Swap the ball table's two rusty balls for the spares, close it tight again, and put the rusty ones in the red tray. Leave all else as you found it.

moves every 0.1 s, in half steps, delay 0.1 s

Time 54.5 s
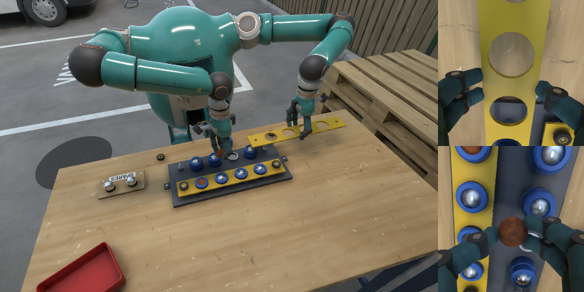C544 R496637383499600495453504588022t500480644i512520646m488519646e424557380 L564638410500600502524502403052t500534645i512465646m488465646e604575472

R421502410491450504500e422500494
R421504408491450504500e423504498
R421502408491450502500e426506501
R421502408491450502500e428506503
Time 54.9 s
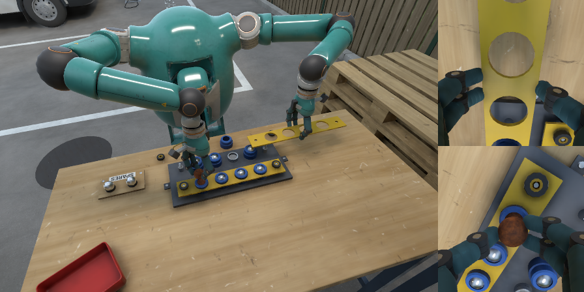C544 R478638363500599488424507565022t500481644i512520646m488519646e407557378 L564638410500600502524502403052t500534645i512465646m488465646e604575472

R419504409491450504500e433510506
R436500427491460504500e446520505
R467498462496480501500
R491502492
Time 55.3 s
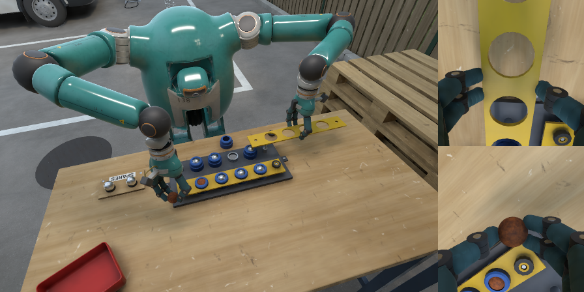C544 R462638344503598482407509535022t500481644i512520646m488519646e393560380 L564638410500600502524502403052t500534645i512465646m488465646e604575472

hold
R502498500498500502500
hold
hold
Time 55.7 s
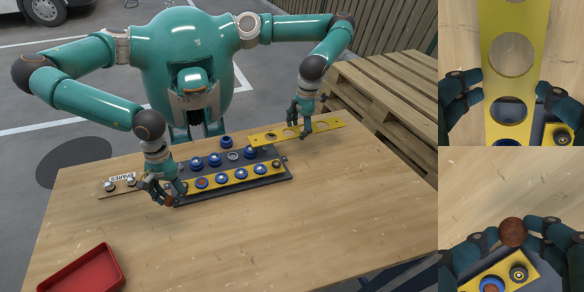C544 R461638343503598482406509533022t500481644i512520646m488519646e392561380 L564638410500600502524502403052t500534645i512465646m488465646e604575472

R488498487501516494500
R474500470504536489500
R453500449506560481500
R439502432507582475500
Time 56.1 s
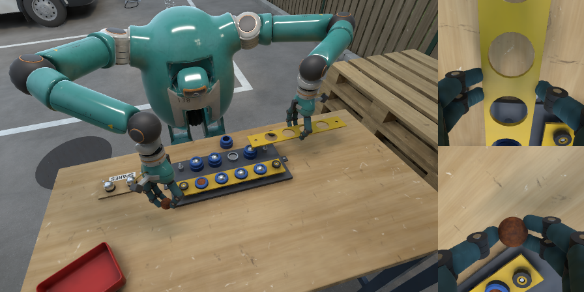C544 R459638340504598483411512545022t500481644i512520646m488519646e390562380 L564638410500600502524502403052t500534645i512465646m488465646e604575472

R431502420508594473500e463514509
R427502417508598471500e470512508
R427500417508598471500t500529485i500474488e474514509
R427500419508598471500e480518506
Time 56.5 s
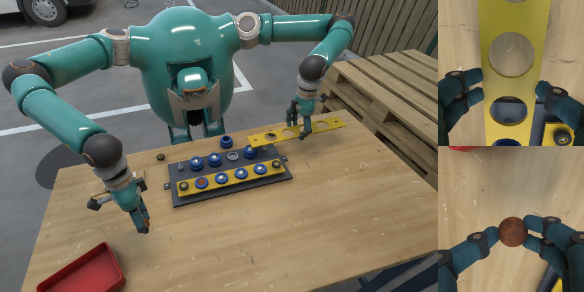C544 R444639324513598483462520590022t500481644i512520646m488519646e382565382 L564638410500600502524502403052t500534645i512465646m488465646e604575472

R427502419508598471500e489520502
R427504419508598471500e498520498
R431502420508596471500e507520495
R438500426505590475500
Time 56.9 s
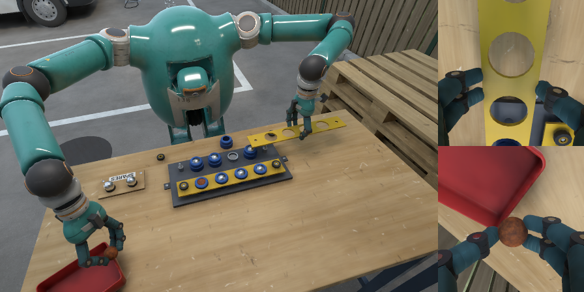C544 R428639306520595478537514592022t500480644i512520646m488519646e379569382 L564638410500600502524502403052t500534645i512465646m488465646e604575472

R451500443504570480500
R467498462503546486500 Lt500473492m500524494
R481500482501524494500
hold
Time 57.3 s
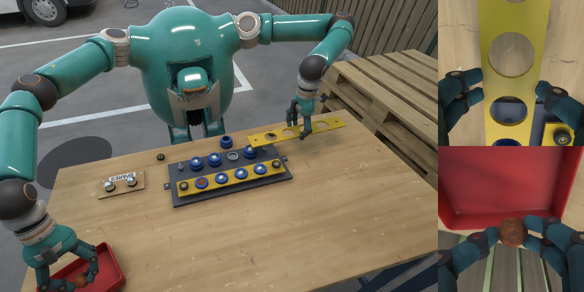C544 R417640293521593471580501560022t500480644i512520646m488519646e383574381 L564638410500600502524502403052t500534645i512465646m488465646e604575472

hold
hold
R508510512505490503500
R514524519509482506500
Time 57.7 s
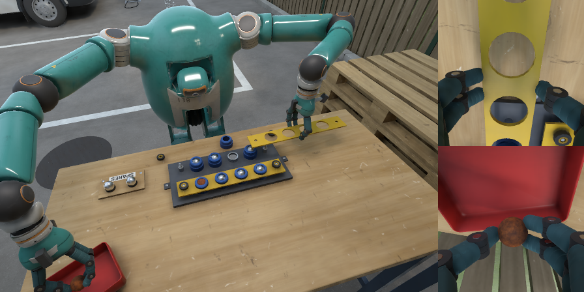C544 R417640292521593470582500557022t500480644i512520646m488519646e383574381 L564638410500600502524502403052t500534645i512465646m488465646e604575472

R513540517507486506500
R504546509
R499548504
R500542500t500522490i500479492m500481493
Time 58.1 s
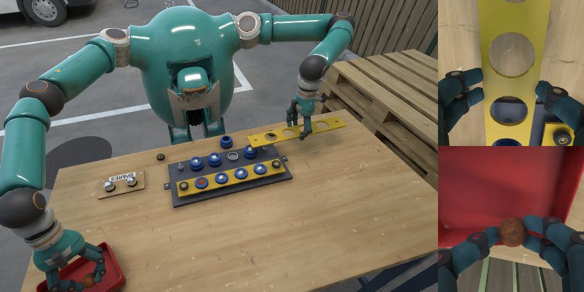C544 R419647295520595476577500564022t500480644i512520646m488519645e385578380 L564638410500600502524502403052t500534645i512465646m488465646e604575472

R500526500t500508497i500493498m500493498
R500508500t500499500i500501500m500501500
Rt500498500i500502500m500502500
Rt500498500i500503500m500503500
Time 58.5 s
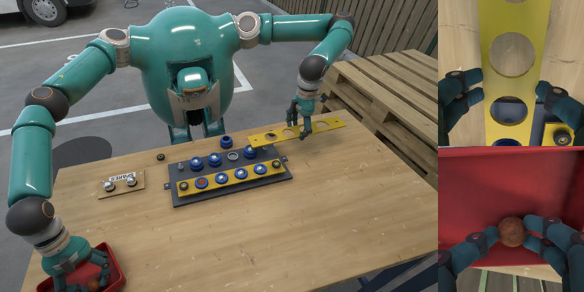C544 R419653295520595476577500564024t500479644i512521646m488519646e386581380 L564638410500600502524502403052t500534645i512465646m488465646e604575472

Rt500497500i500504500m500504500
Rt500493500i500506500m500507500
Rt500494501
R500490500m500505501
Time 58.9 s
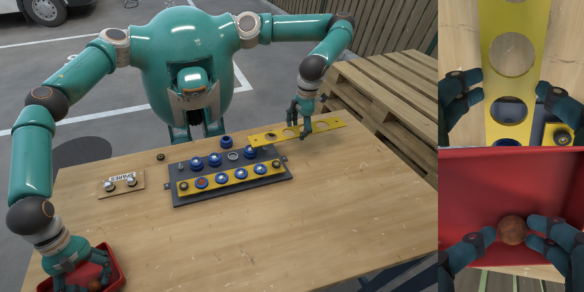C544 R419653295520595476577500564033t500475644i512526646m488524646e386581380 L564638410500600502524502403052t500534645i512465646m488465646e604575472

R500472500t500498501e496476499
R499450504
R500434508
R501440525502492502500
